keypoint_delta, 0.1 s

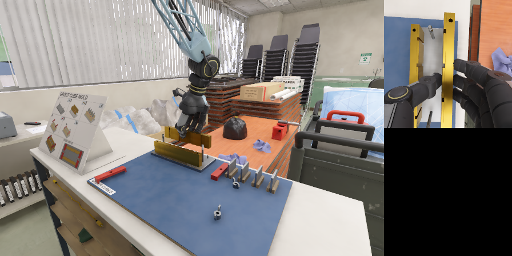R -26 247 719, -24 94 25, 60 -6 79, 12, tips 0 -20 176, 30 15 178, 0 15 178, -30 15 178. Camera 1220, -1 31 95, 100 2 0

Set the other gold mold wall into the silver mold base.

R500513498508500510494501491t500524489i500488495m500489495r500487495
